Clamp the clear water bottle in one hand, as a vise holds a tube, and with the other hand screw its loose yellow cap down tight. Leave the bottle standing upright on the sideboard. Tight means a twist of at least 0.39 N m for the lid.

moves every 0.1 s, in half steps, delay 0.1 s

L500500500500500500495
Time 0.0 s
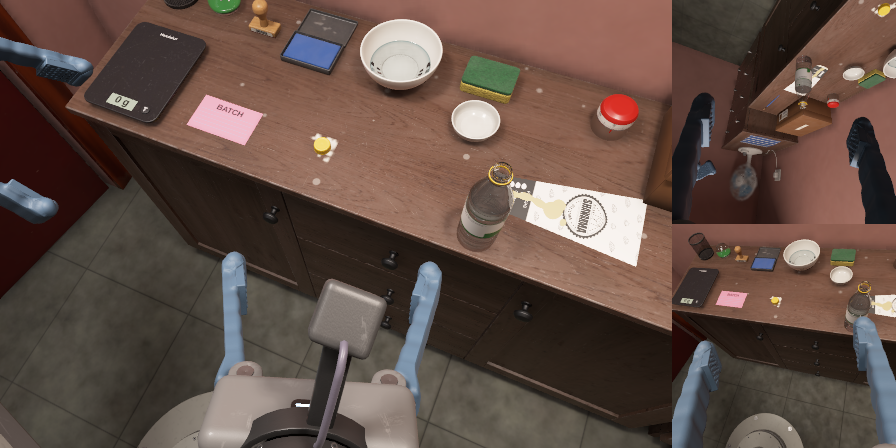C565 R495599281502561579600505494124e542618194 L437601314564577501503496600124e356597371

R512504509 L507516511493490502500
R529510521499498497500 L520540528483476507487
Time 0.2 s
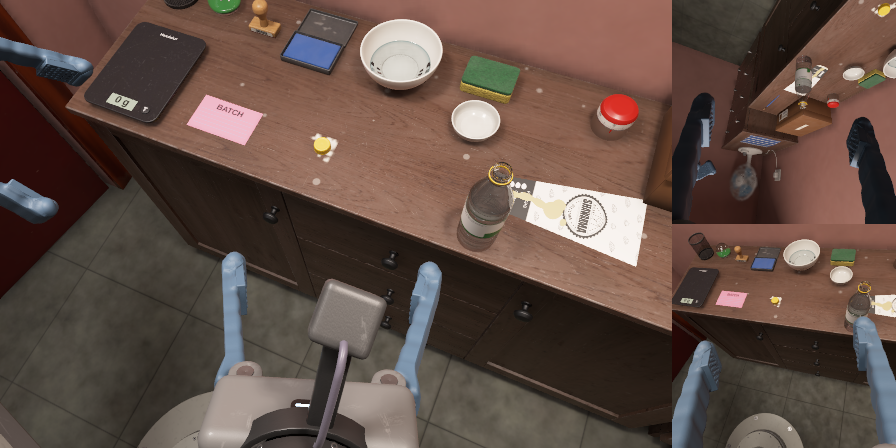C565 R495599281502561579600505494124e542618194 L437601314564577501503496600124e356597371

R550524539 L535572551470456513500
R565540551498496495500 L548598568460440515481
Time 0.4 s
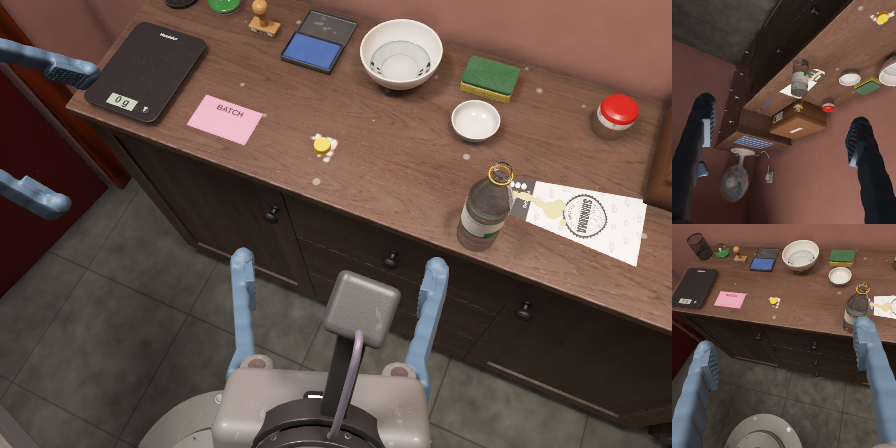C565 R499600283502561579600504495124e541619193 L439606317562578502493503600111e356600371

R569564557499496496500 L554614581455428518500
R563586555500496494500 L557624589455420518492
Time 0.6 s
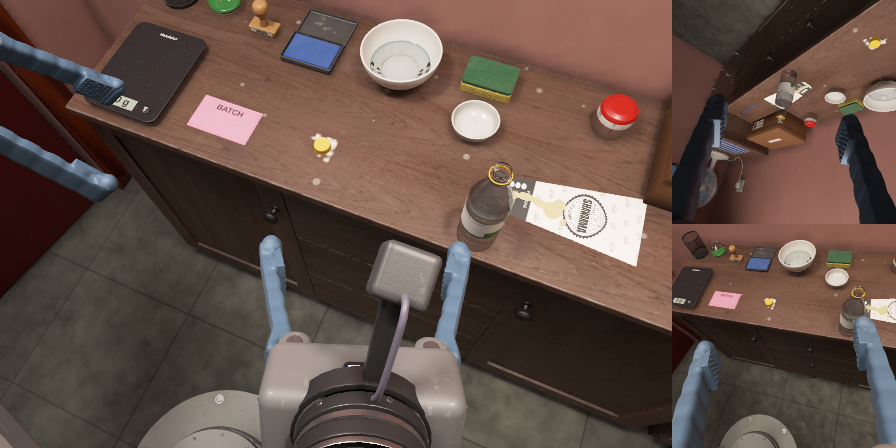C565 R504604288501562579600503496124e541623191 L444614323557582503475514596103e357606371

R556604550500496494500e478576467 L558628593457418519500
R551616546501496492500e475578463 L559628596460416517493
